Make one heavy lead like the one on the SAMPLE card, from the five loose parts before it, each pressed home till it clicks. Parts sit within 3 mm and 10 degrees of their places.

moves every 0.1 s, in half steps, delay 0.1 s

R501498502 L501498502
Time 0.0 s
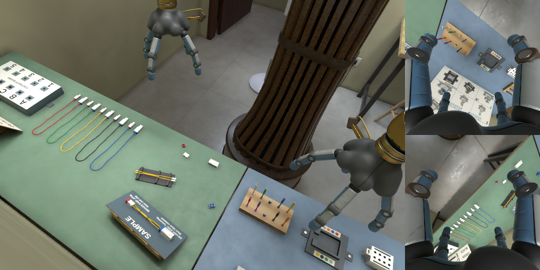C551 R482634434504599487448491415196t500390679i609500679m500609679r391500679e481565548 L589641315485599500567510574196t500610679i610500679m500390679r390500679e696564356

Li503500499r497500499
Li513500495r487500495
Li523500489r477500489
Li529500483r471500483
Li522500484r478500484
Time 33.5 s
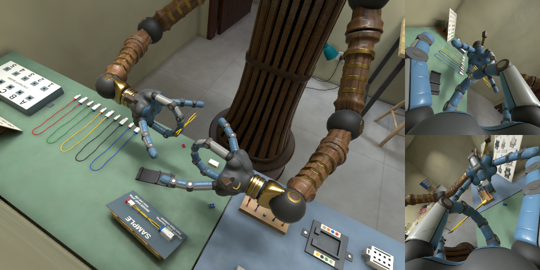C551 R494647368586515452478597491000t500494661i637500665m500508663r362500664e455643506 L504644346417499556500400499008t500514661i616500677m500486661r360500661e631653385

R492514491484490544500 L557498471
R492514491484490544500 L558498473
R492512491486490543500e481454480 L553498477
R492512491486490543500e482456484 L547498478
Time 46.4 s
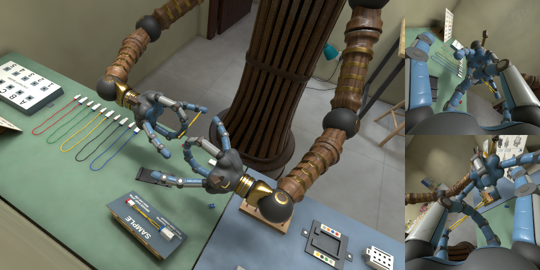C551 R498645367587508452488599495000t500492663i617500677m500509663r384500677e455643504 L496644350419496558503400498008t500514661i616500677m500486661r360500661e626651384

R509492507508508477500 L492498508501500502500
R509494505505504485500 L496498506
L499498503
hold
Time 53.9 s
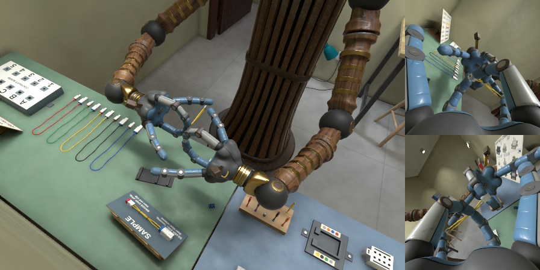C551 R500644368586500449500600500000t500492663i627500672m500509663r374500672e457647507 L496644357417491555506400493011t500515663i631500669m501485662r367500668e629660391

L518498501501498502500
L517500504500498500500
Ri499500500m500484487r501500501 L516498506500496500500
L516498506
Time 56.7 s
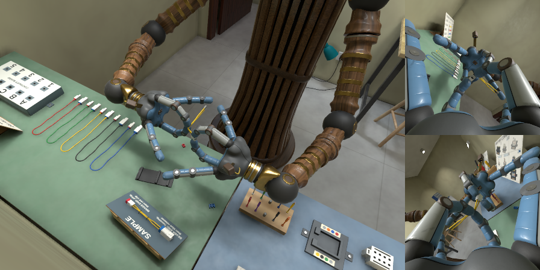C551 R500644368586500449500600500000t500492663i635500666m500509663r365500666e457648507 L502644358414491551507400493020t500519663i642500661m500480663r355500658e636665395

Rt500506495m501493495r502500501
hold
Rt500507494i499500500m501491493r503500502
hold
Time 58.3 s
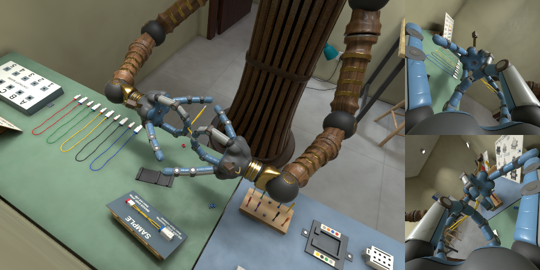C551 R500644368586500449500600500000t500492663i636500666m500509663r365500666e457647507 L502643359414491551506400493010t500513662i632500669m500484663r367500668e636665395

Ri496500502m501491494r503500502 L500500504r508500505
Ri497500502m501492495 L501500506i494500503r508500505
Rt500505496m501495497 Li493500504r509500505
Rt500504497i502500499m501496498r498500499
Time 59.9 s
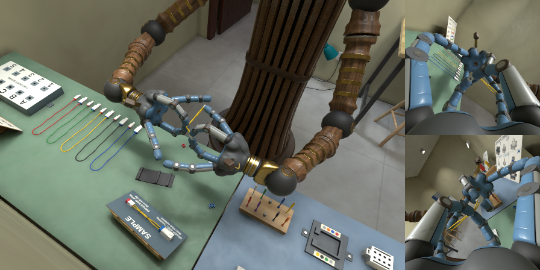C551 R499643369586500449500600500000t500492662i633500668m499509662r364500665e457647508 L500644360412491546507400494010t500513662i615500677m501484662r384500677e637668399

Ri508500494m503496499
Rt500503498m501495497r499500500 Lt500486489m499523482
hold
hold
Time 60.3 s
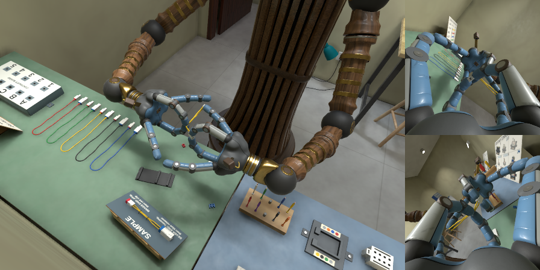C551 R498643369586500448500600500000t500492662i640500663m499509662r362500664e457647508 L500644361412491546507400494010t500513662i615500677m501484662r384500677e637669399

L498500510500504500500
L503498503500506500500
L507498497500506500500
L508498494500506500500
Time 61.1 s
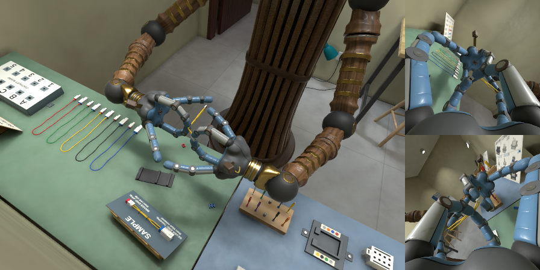C551 R500644367586500449500600500000t500491663i641500662m499509662r363500665e457647507 L502644359415491551506400493010t500513662i615500677m500484663r384500677e636665395

Ri499500501m500493495r502500501
Rt500506496i499500501m500492494r503500502
Rt500506495i496500503m500491493r503500502 Lt500489492m500518486
Ri498500501m500490493r503500502 Lt500496497m500507495
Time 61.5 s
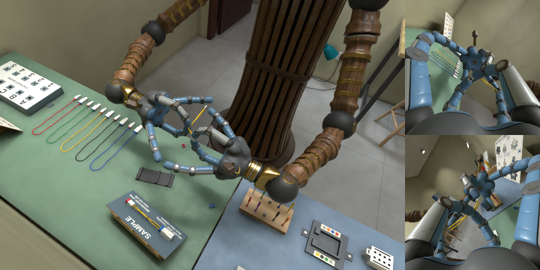C551 R500644367586500449500600500000t500492663i640500663m499509663r365500666e457647507 L502644359415491551506400493010t500513663i615500677m500484663r384500677e636665395

Rt500507494i499500501m500489492r503500502 Lt500501500m500499500
Ri497500502m500489491r503500502 Lt500502500
Lt500502500m500498500
Rt500509493i497500502m500487490r503500502 Lt500502499m500498499
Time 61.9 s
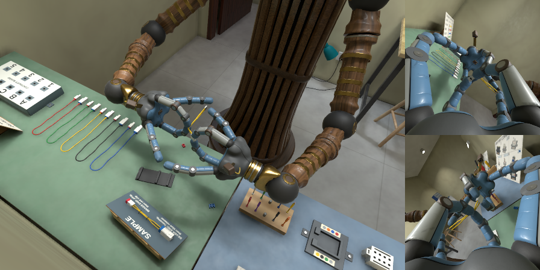C551 R500644368586500449500600500000t500492663i637500665m499509663r368500668e457647507 L502644358415491551506400493013t500515663i615500677m500483664r384500677e636665395

Ri496500502m500487489r503500502 Lt500506499i506500497m500495499r494500497
Rt500509492i496500503m500486488r503500502 Lt500509500i518500491m500492500r483500491
Rt500507494i496500503m500489492 Li520500488m500494500r483500490
Rt500504496i498500501m500493495r499500499 Li518500488r484500489
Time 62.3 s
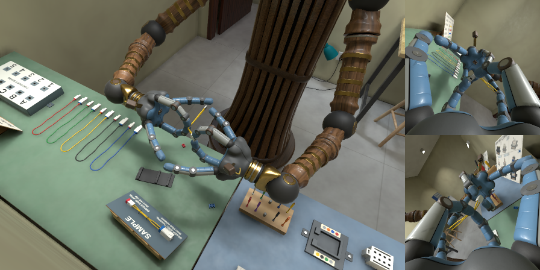C551 R500644368586500449500600500000t500492663i631500669m499509663r371500670e457648507 L502644358415491551506400493026t500523662i627500671m500477663r373500672e636665395

Rt500504497i502500498m500495496r496500497 Li514500490r487500490
Ri505500496m500494496r494500496 Lr488500491
Li506500495r492500494
Rt500505496m499493494 Lr496500497
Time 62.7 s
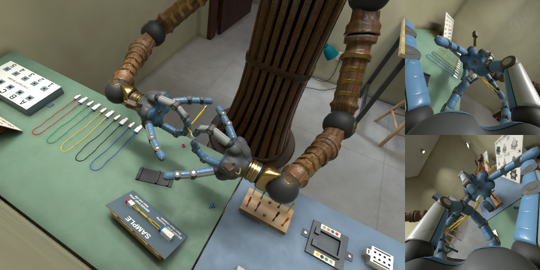C551 R500644368586500449500600500000t500492663i632500668m499509663r368500668e457648507 L502644358415491551506400493030t500525663i643500660m500475663r358500661e636665395

Rt500506495m499492493 Lr499500499
Ri497500501m500491493r501500500
Ri487500508
Ri487500508 Lr498500498
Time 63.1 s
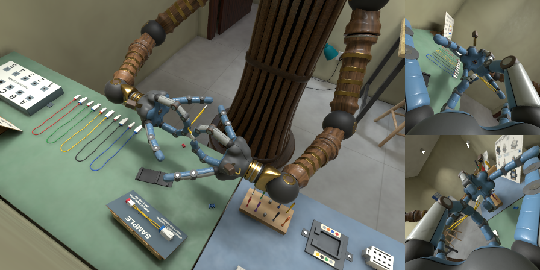C551 R500644368586500449500600500000t500492663i632500668m499509663r367500667e457648507 L502644358415491551506400493030t500525663i646500658m500475663r356500660e636665395

Ri486500507 Lr497500497
Ri486500507
Ri486500506
Ri486500505
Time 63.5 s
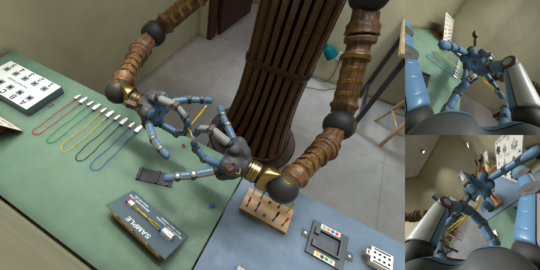C551 R500644368586500449500600500000t500492663i614500677m499509663r367500667e457648507 L502644358415491551506400493030t500525663i646500658m500475663r357500660e636665395

Ri485500505 Lr496500496
Ri485500504
Ri485500504
hold
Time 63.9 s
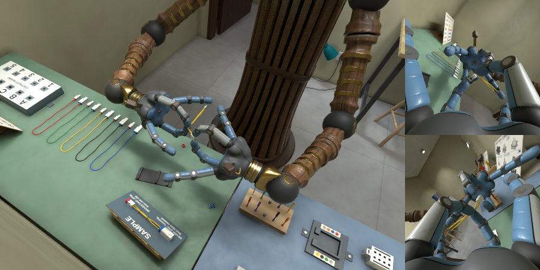C551 R500644368586500449500600500000t500492663i596500683m499509663r367500667e457648507 L502644358415491551506400493030t500525663i646500658m500475663r357500660e636665395

hold
Ri497500499
Ri485500502
Ri485500502
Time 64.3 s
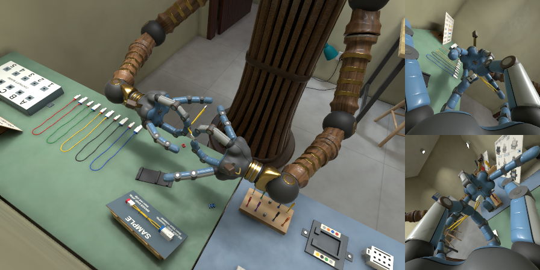C551 R500644368586500449500600500000t500492663i587500685m499509663r367500667e457648507 L502644358415491551506400493030t500525663i646500658m500475663r357500660e636665395

Ri485500501
Ri485500500
Ri486500500
Ri488500499
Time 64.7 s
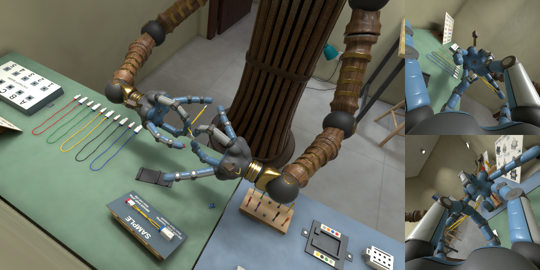C551 R500644368586500449500600500000t500492663i567500686m499509663r367500667e457648507 L502644358415491551506400493030t500525663i646500658m500475663r357500660e636665395

hold
hold
R486498513498500505500 L522500491
R470500521494500511500 L544502477
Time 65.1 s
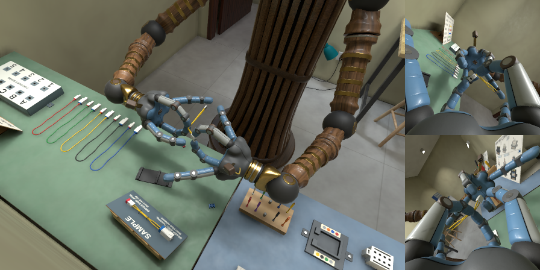C551 R499644368586500449500600500000t500492663i558500685m499509663r367500667e457647508 L503644358415491551506400493030t500525663i646500658m500475663r357500660e636665395

R474498522487502525500e483480516 L567504463e528492488
R490500517480502539500e477474518 L583506454497500499500
R497500514474502546500e477474518 L592504450486500497500
R501500513474500546500 L590504457476502495500
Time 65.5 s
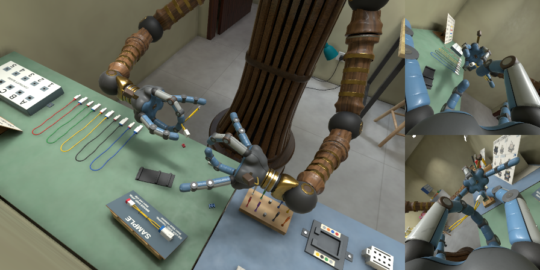C551 R494644372584511447482598491000t500492663i558500685m499509663r367500667e454644512 L515645351414492551506400494030t500525663i646500658m500475663r357500660e642665394

R503500512475502548500 L571500472466502493500
R505502511475502548500 L551496487459502489500
R501500513475500548500 L538492497454502489500
R501500513477498547500e482472519 L534492499454502489500
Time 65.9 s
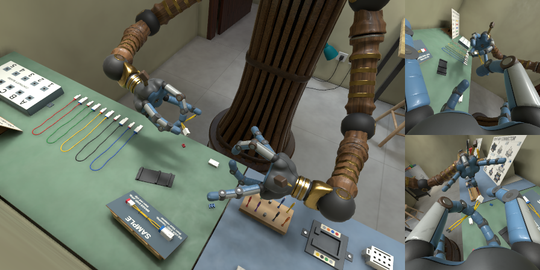C551 R494646374575530441445578470000t500492663i558500685m499509663r367500667e449640519 L532646344415511551500402522030t500525663i646500658m500475663r357500660e653661390

R503502512479496548500e478466516 L532494499455502486500
R503502512480494550500e478462509 L532494499456500488500
R503502512482490549500 L531494502456500488500
R505500511486486549500 L531494502456502488500
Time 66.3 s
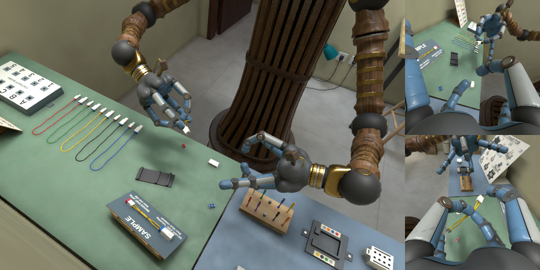C551 R494647376565544438425552459000t500492663i558500685m499509663r367500667e446634523 L538646343416532544493414550030t500525663i646500658m500475663r357500660e658659389

R504500509488486549500 L533494501456502488500e533484490
R504502509488486549500 L531496502456502488500e534486494
R503502512488484549500 L533494501456502488500
R503502512489484550500 L533494501457506486500
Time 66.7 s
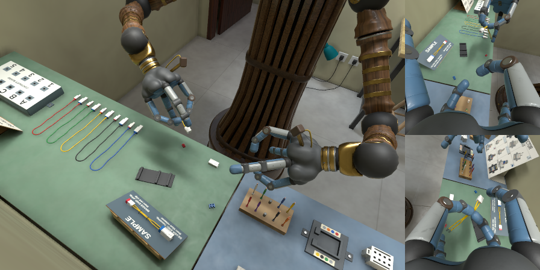C551 R494649378552559438417517446000t500492663i558500685m499509663r367500667e441624523 L545646343420552530487436576030t500525663i646500658m500475663r357500660e666657388

R505502511491484550500e480440489 L531496502460510482500
R505502511493482549500 L531496502461512480500
R505502511494478548500 L533494501465516478500
R502502510499476548500 L531494502467518475500
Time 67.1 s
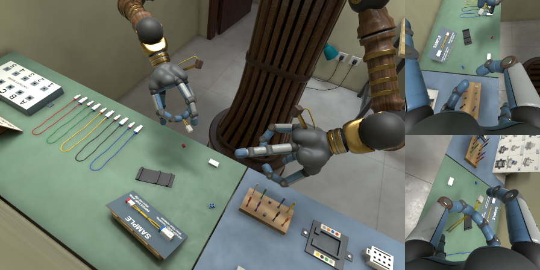C551 R494650380533572439428478434000t500492663i558500685m499509663r367500667e437609521 L553646342431571514487468594030t500525663i646500658m500475663r357500660e672651385

R502502510503476547500 L529496501469520472500e512446462
R504502509504474546500 L529494501469520474500e513444464
R504502509507474547500 L530494500469520474500
R505502511507474547500e499426452 L531496502469520474500
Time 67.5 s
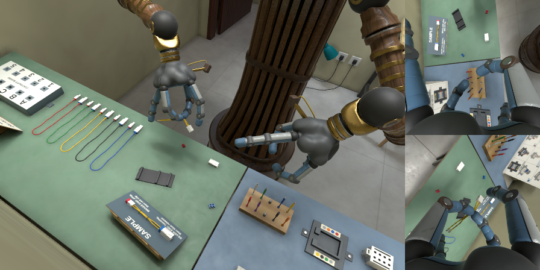C551 R494651382519581444450459424000t500492663i558500685m499509663r367500667e435599515 L559646342445583506496490599030t500525663i646500658m500475663r357500660e675643379

R505502511506474545500e504432453 L529496503469520472500
R505504511508472544500e509434450 L528494503469520472500e517432469
R505504511510472544500e513434444 L529496503469520474500e528418469
R502504510514472542500 L531498502471520473500e521430474
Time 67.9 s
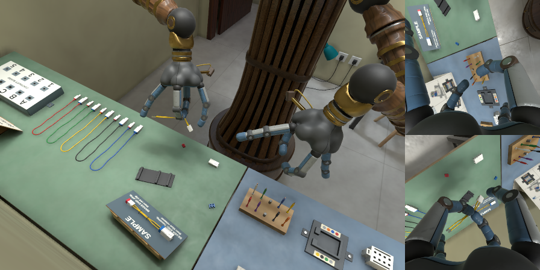C551 R494653384498587451488451414000t500492663i558500685m499509663r367500667e436580503 L567646341465593489514516598030t500525663i646500658m500475663r357500660e681626372

R504504509519470540500 L528496503472518475500e507446480
R504502509523470538500 L522496501475516478500e512444482
R504502509523470538500 L518498501482512484500e515442485
R504504509523470538500 L514498503486510488500e511452489
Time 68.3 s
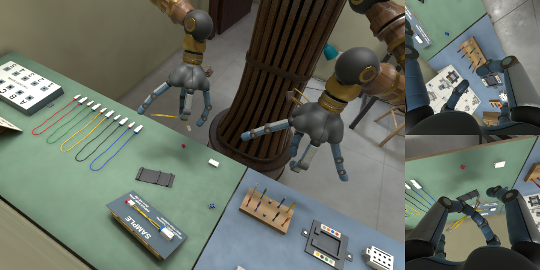C551 R494654386484590460518462409000t500492663i558500685m499509663r367500667e440569493 L572646341478594475530530591030t500525663i646500658m500475663r357500660e684617369

R502504510525472537500 Le504474494
R502508510525472537500
R504524509525472537500 L501498502
R504544509523474534500
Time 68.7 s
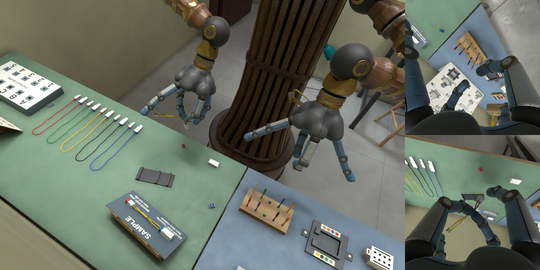C551 R493655388466589470546488412000t500492663i558500685m499509663r367500667e448558480 L574645341482594470535534587030t500525663i646500658m500475663r357500660e686610368

R501564508516482522500e529520446
R501574506507492510500
R500564504
R500546504
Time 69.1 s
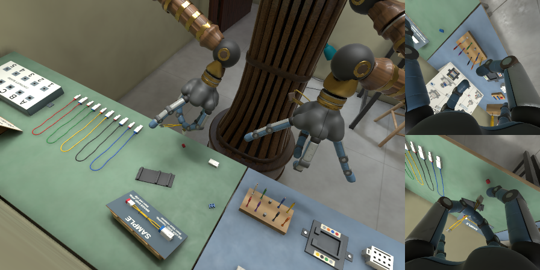C551 R493668389455585475558507419000t500492663i558500685m499509663r367500667e454562468 L574646340482594471535534587030t500525663i646500658m500475663r357500660e686611368

R499522503
hold
hold
hold
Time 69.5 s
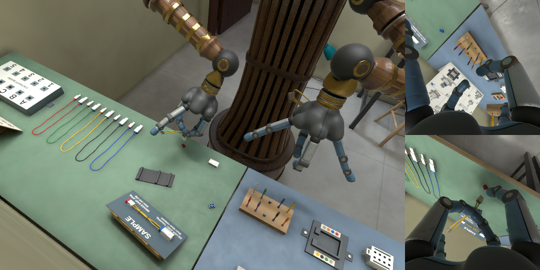C551 R493674389454585474558507419000t500492663i558500685m499509663r367500667e454567467 L574645341482594471535534587030t500525663i646500658m500475663r357500660e686611368

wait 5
R497500503 L497498503
hold
hold
hold
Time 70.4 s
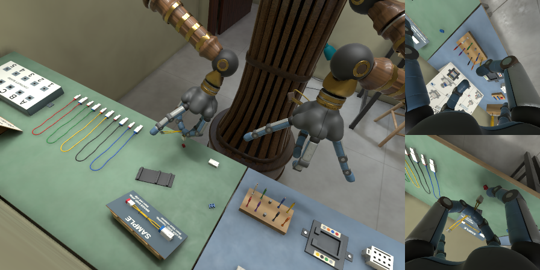C551 R493675389455585474558507419000t500492663i558500685m499509663r367500667e454567467 L574645341482594471535534587030t500525663i646500658m500475663r357500660e686611368

R500506504500504500500 L500498504
R498514505500510500500
R498522505500514500500e510518483
R501524506500514500500
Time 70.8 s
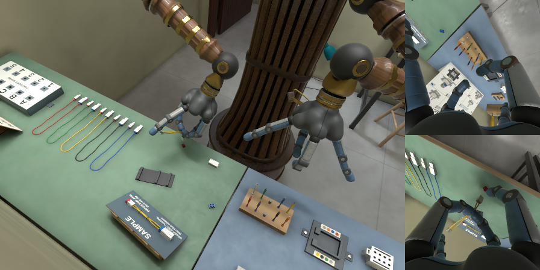C551 R493677390453585477554507416000t500492663i558500685m499509663r367500667e455568466 L574645341482594471535534587030t500525663i646500658m500475663r357500660e686611368

R501520506500512500500
R500514504500510500500
R499506503
R499502503
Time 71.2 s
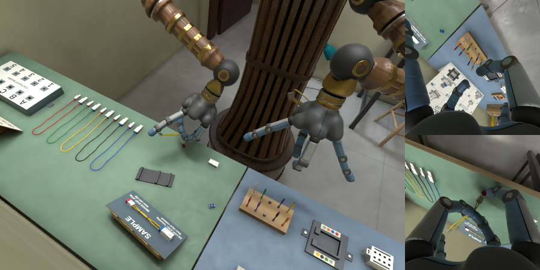C551 R493681390452585481547507412000t500492663i558500685m499509663r367500667e456572463 L574646341482594471535534587030t500525663i646500658m500475663r357500660e685611368

hold
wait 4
R500500500501498497500
R501500497502494495500
R500502500
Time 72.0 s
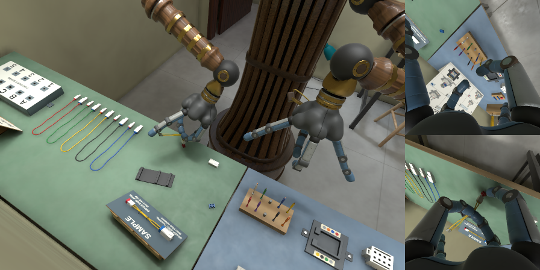C551 R493681390452586481548507412000t500492663i558500685m499509663r367500667e456572464 L574646341482594471535534587030t500525663i646500658m500475663r357500660e686611368

R501502502
R501504502
hold
R499502503
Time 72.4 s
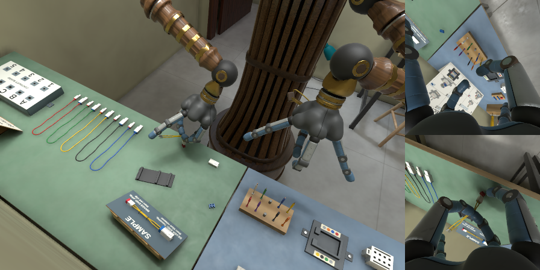C551 R493682390454587481550507413000t500492663i558500685m499509663r367500667e456573464 L574645341482594471535534587030t500525663i646500658m500475663r357500660e686611368

R499504503
R499504503
R501502502
hold
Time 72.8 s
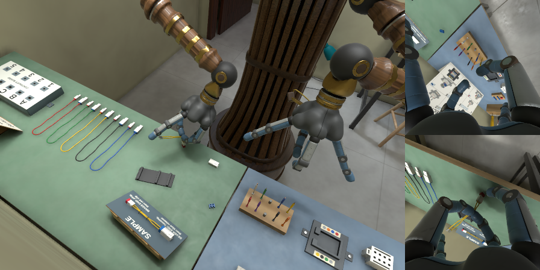C551 R493683390454587481550507413000t500492663i558500685m499509663r367500667e456574464 L574646341482594471535534587030t500525663i646500658m500475663r357500660e686611368

R500500504
hold
hold
hold
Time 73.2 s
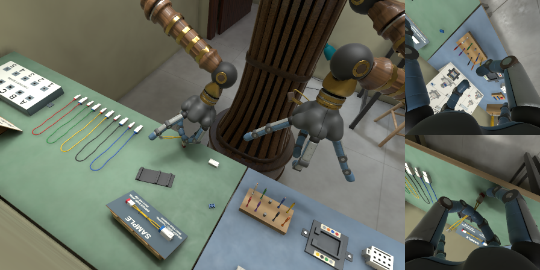C551 R493684390454587481550507413000t500492663i558500685m499509663r367500667e456574464 L574645341482594471535534587030t500525663i646500658m500475663r357500660e686611368

hold
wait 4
R498502501503500497500
R496504500504500494500
R496506500504500494500
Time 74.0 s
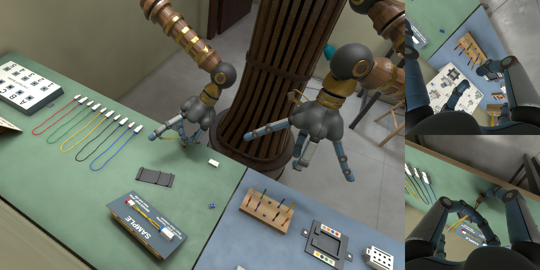C551 R493684390455588482550507414000t500492663i558500685m499509663r367500667e455574464 L574646341482594471535534587030t500525663i646500658m500475663r357500660e686611368

R496506500502500495500
R496510502
R496514502
R499514503i495500498
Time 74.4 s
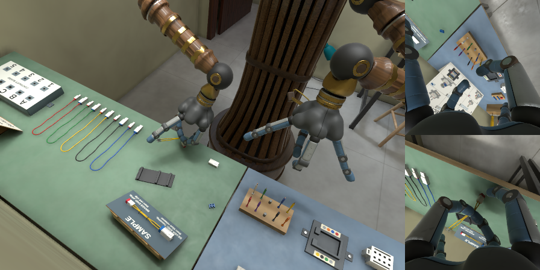C551 R492685389458589483550507414000t500492663i558500685m499509662r367500667e454575466 L574645341482594471535534587030t500525663i646500658m500475663r357500660e685611368

R499516503
R499516503i495500498
R499518503i495500498
Ri495500498
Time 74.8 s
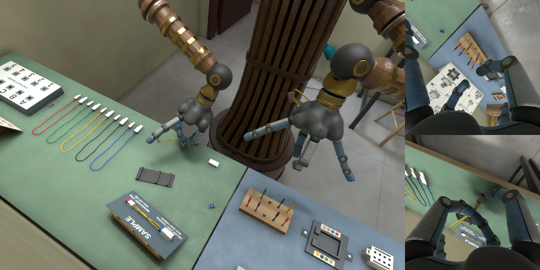C551 R491685389458589483550507414000t500492662i553500683m499509662r367500667e454575466 L574645341482594471535534587030t500525663i646500658m500475663r357500660e685611368

Ri495500498
hold
hold
R501502506e503496497
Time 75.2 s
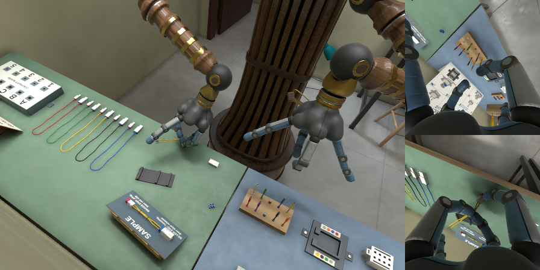C551 R491686389458589483550507414000t500491662i548500681m498509662r367500667e454576466 L574646341482594471535534587030t500525663i646500658m500475663r357500660e685611368

R502486506
R501464502499502498500i497500498
R503446501500506496500
R507452501503516488500
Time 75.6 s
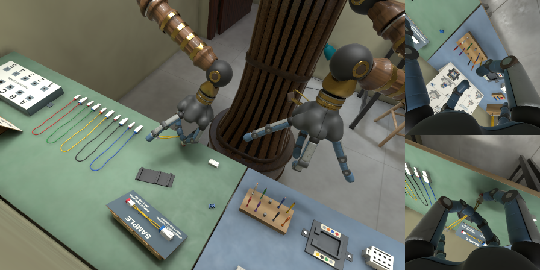C551 R492679389459590484548506413000t500492663i545500679m498509663r367500667e454571467 L574646341482594471535534587030t500525663i646500658m500475663r357500660e685611368

R512468497507526480500e500502500
R512484493507530475500e501512497
R512496493507532475500
R514500496507532475500
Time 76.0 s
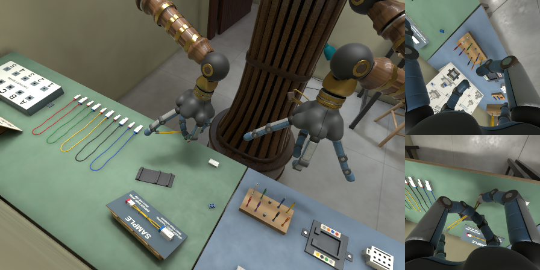C551 R495675388473596496529504404000t500493662i544500679m498509663r367500667e453573468 L574646341482594471535534587030t500525663i646500658m500475663r357500660e685611368

R514498496507530475500
R511498495507530475500
R512504497507530475500
R510518498504526479500
